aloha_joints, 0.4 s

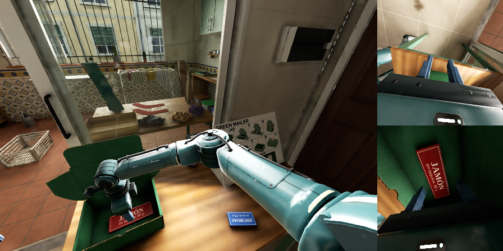R joints 80 -1 -102 73 77 -78 -13, 465 62 70, 11 -6 -99, 99 2 11, 76. L joints 73 72 -76 106 -95 89 -54, 420 365 161, -1 -1 -100, 100 4 -1, 36. Torso joints 411. Base. Camera 113 -34 584, 81 -32 -50, -37 -93 0
[1.272, 1.250, -1.334, 1.853, -1.661, 1.559, -0.940, 0.33, 1.402, -0.019, -1.776, 1.282, 1.340, -1.364, -0.230, 0.69, 0.411, 0.000, 0.000, 0.000]

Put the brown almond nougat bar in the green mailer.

[1.275, 1.250, -1.332, 1.855, -1.659, 1.563, -0.940, 0.33, 1.536, 0.351, -1.753, 1.733, 1.324, -1.411, -0.006, 0.76, 0.410, 0.000, 0.000, 0.000]
